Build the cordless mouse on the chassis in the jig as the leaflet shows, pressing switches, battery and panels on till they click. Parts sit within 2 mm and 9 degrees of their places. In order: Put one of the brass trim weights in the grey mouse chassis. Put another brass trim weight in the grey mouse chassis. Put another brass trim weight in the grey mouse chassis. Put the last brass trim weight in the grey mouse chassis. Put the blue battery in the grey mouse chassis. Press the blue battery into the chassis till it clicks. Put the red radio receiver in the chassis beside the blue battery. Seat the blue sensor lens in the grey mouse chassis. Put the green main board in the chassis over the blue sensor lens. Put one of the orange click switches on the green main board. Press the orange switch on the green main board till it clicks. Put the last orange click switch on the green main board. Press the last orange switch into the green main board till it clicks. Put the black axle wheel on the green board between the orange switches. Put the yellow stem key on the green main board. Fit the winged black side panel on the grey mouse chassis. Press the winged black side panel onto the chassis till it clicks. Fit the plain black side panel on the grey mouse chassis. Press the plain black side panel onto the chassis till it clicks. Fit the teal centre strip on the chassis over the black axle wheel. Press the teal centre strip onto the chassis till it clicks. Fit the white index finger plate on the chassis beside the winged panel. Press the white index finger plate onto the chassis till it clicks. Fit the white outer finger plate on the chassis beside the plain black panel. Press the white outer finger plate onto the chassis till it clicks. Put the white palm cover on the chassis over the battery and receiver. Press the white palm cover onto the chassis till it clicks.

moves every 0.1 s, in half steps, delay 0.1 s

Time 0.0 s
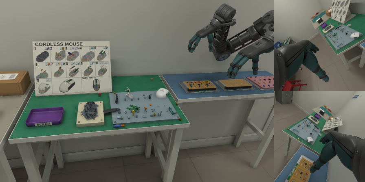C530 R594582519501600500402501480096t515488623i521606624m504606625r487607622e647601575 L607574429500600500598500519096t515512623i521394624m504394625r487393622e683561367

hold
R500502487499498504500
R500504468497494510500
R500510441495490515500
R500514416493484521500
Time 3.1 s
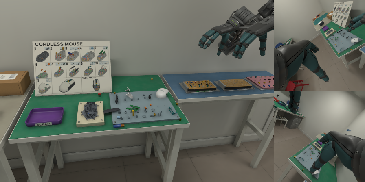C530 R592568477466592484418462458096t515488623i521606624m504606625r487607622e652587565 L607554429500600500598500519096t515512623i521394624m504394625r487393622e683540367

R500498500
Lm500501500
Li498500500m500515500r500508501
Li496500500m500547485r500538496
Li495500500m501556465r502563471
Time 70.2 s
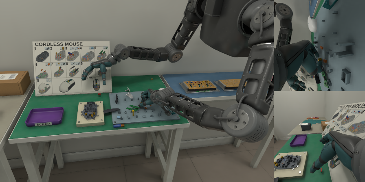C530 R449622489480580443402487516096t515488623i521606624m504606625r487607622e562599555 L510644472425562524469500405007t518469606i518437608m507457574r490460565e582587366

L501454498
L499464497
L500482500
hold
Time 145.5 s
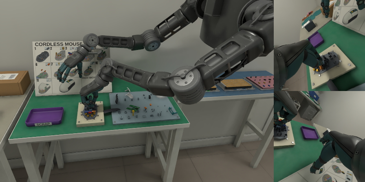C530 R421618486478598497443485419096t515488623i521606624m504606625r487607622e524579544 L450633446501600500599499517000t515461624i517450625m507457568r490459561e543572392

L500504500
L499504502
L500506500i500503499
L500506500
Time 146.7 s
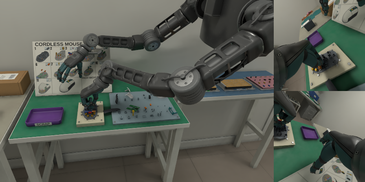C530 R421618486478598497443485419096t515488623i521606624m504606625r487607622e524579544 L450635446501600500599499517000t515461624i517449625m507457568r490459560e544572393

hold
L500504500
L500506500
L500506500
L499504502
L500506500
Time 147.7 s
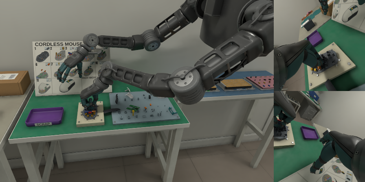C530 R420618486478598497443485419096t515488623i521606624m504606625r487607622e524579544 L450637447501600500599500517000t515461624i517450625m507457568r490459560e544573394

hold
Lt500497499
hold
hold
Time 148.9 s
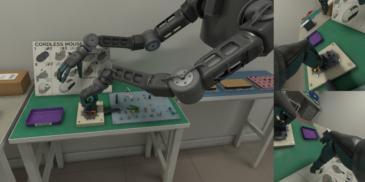C530 R420618486478598497443485419096t515488623i521606624m504606625r487607622e524579544 L450637446501600500599499517000t515462624i517450625m507457568r490459560e543572394

Lt501492498i501507498
Lt502489496i502510496m500499498r500499498
Lm500500497
L500500500t501489497r500500498
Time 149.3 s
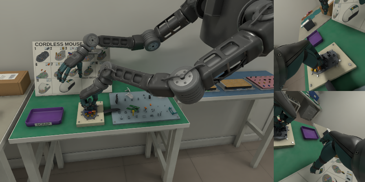C530 R420618486478598497443485419096t515488623i521606624m504606625r487607622e524579544 L449637446501600500599499517000t515461624i518451625m507456568r490459560e543572394

L501496503t501493498i500507497m500501500
L501490503t501501500i498498500m500500504r500501503
L499480502t500509500i496488500m499500506r500502506
L498472499t500510501i497486500m499500506r500501508
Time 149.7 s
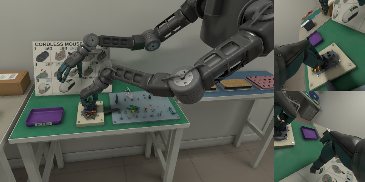C530 R421618486478598497443485419096t515488623i521606624m504606625r487607622e524579544 L450636447501600500599499517000t515461624i518449625m507457568r490459560e543572394

L500470500t500509501m500500505r500500505
L500476500m500500502
L500486500m500500502
L500494500
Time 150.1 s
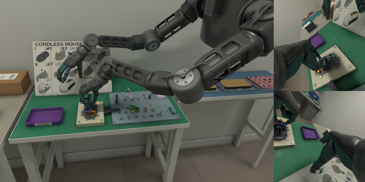C530 R421618486478598497443485419096t515488623i521606624m504606625r487607622e524579544 L449630447501600500599500517009t515470624i515436625m506457574r490460566e543571392

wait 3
Rm500497500
Ri498500500m500480498r500487501
Ri496500500m500452483r500460494
Ri495500500m502443459r502438468
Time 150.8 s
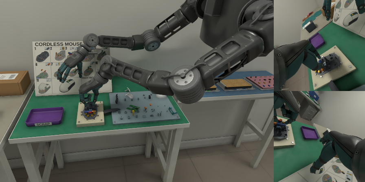C530 R421618486478598497443485419096t515488623i521606624m504601625r488604622e524579544 L449630447501600500599499517009t515471625i515436625m506457575r490460566e543571392

Ri496500500m502459453r503447451
Rm502483466r503474451
hold
Rm500500496r500501490
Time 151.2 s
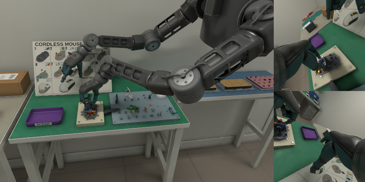C530 R421618486478598497443485419072t515488623i516605624m506544579r490540577e524579544 L449630447501600500599499517009t515471624i515436625m506457575r490460566e543571392

Rt500502501i500496501m500500498r500500498
R521500494t500512501i500483499 L500490500
R553502485501498498500i500484498 L501476498
R587506477502496494500t500513501i500486494 L494452486508500500500
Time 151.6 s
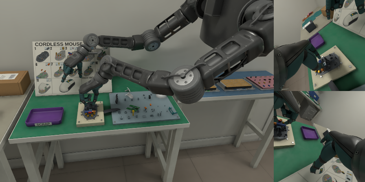C530 R421618486478598497443485419070t515488623i515603624m506544575r490541567e525579545 L449630447501600500599499517009t515471625i515436625m506457575r490460566e543571392

R606508470503496490500i500488484 L487432467520502502500
R616508465502496488500t500503498i500494491 L471434439529502503500e511480436
R618510463501494490500t500506493i500497492 L461454417529502501500
R618514465501494490500t500510486i500499496 L456476405527502500500
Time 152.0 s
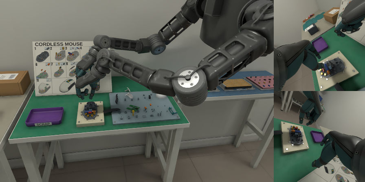C530 R439619481482598498444489418044t515503625i515580614m506543574r490540567e535587550 L448619443499600509599499516009t515471625i515436625m506457575r490460566e544568384

R617516467503494490500t501512488i500498499r500500499 L456492405527502502500
R617520467501496490500t501515498i502489495m500500498r500500498 L455500402525502501500
R617524467501496490500t499498502i500500499m501500500r500500499 L453500402525502501500
R615530466501496490500t500499494m500500501 L459496416522502503500
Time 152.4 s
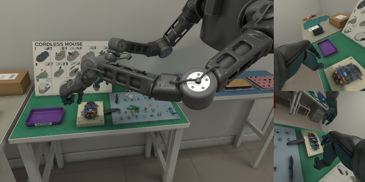C530 R466622473490599499447494416029t516516613i516577609m506544574r490540566e546593555 L438615422499596529599497514009t515471625i515436625m506457575r490460566e546566376

R613534468501494490500r500500501 L470494434520502502500
R608548469502494488500t500500493i500502500 L482494463514500502500
R599560472502494488500
R574566477501496490500 L498500499
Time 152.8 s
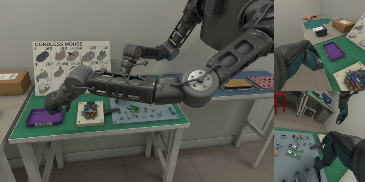C530 R489629467497600500449498414031t516515608i516579608m506543575r490540566e557597556 L431613409498590543599496513009t515471625i515436625m506457575r490460566e545564375

R544562486
R518542495
R504518499
R500504500
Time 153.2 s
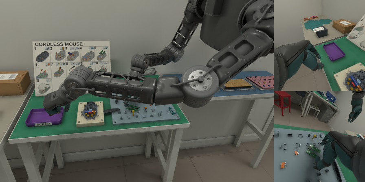C530 R500641463501600500451501413031t516515608i516578608m506544575r490540566e564599556 L431613408497590543599497513009t515471625i515436625m506457575r490460566e545564375

hold
hold
R500510500500498500500
R499520502498498499500
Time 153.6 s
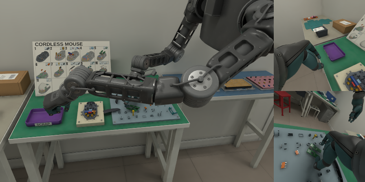C530 R500641463501600500451500413031t516515608i516578608m506544575r490540566e564599556 L431613408497590543599497513009t515471625i515436625m506457575r490460566e545564375

R499524502
R500522500498500499500
R498514499
hold
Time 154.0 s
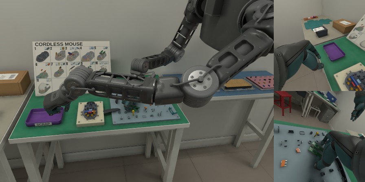C530 R500645463501600499452500413031t516515608i516578608m506544575r490540566e565600556 L431613409497590543599497513009t515471625i515436625m506457575r490460566e545564375

hold
R500500500
hold
R502502501
R500504500
R500506500
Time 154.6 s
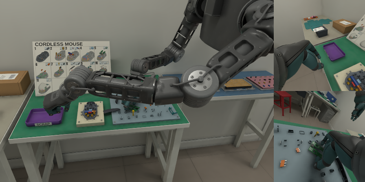C530 R500646463501600499452500413031t516515608i516578608m506544575r490540566e565600556 L431613408497590543599497513009t515471625i515436625m506457575r490460566e545564375

R500508500
R500500500
hold
hold
hold
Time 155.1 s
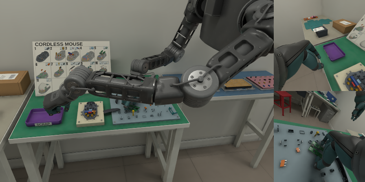C530 R500646463501600499452500413030t516516607i516578608m506544575r490540566e565600556 L431613408497590543599497513009t515471625i515436625m506457575r490460566e545564375

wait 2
Rt500502499i500497500
Rt501504499i501495500
hold
Rt501505500i501495500
Rt500504500i500495500
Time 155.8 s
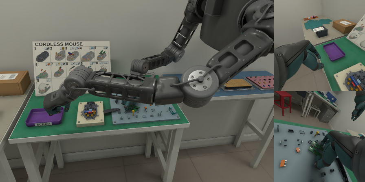C530 R500646463501600499452500412026t516518607i516575608m506544575r490540566e565600556 L431613409497590543599497513009t515471625i515436625m506457575r490460566e545564375

Rt500503500i500495500
Rt500499499i500499499m500500499
Rt500501499i501497498m500500497r500500498
R500502500t500502499r500500497
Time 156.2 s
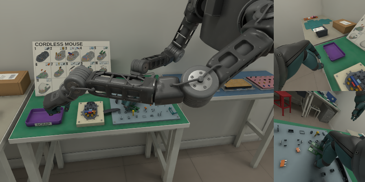C530 R500646463501600499452500412023t517520607i517572608m506544575r490540566e565600556 L431613409497590543599497513009t515471625i515436625m506457575r490460566e545564375

R500504500t500503499i500497499m500500497
Rm500500497r500500497
R501504498m500500497r500500497
Rm500500497
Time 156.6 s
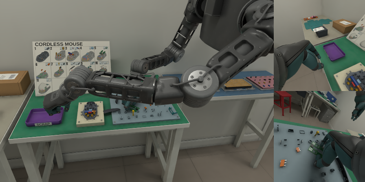C530 R500647463501600499452500412023t517520607i517572608m506544571r490540563e565600556 L431613409497590543599497513009t515471625i515436625m506457575r490460566e545564375

hold
R502502501m500500497r500501498
hold
hold
R500486500
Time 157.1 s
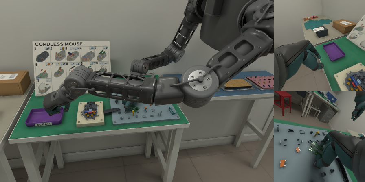C530 R500647463501600499452500412023t517520606i517572608m506544566r490541559e565600556 L431613409497590543599497513009t515471625i515436625m506457575r490460566e545564375

R498470499500502500500
R478446495502520501500
R454436494504540501500
R424440487504548501500
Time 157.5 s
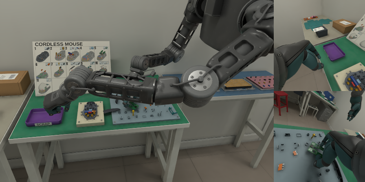C530 R497640463501600500444500417023t517520606i517572608m506544566r490541559e564600555 L431613409497590543599497513009t515471625i515436625m506457575r490460566e545564375

R404456485506546502500
R392470483505542504500e438490437
R390480483505540504500e416474459
R390492485503540503500e409464468
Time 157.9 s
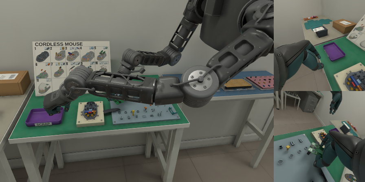C530 R478631460500600503421502439023t517520606i517572608m506544566r490541559e557600542 L431613408497590543599497513009t515471625i515436625m506457575r490460566e545564375

R390500485503540505500e410458466
R396514485503544505500e418454460
R405526488505548506500e437460445
R435530493505542506500
